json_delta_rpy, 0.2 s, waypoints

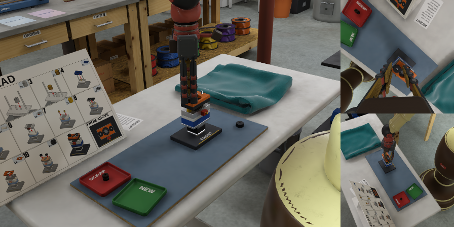R 556 -269 164, 0 0 -100, 60 -80 0, 33. Camera 4 551 631, 53 -70 -47, -81 -58 -6

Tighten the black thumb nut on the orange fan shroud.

{"arm": {"position": {"x": -0.5, "y": -0.4, "z": -0.6}, "rotation": {"roll": -0.2, "pitch": -0.2, "yaw": -0.6}, "grip": 0.11}}
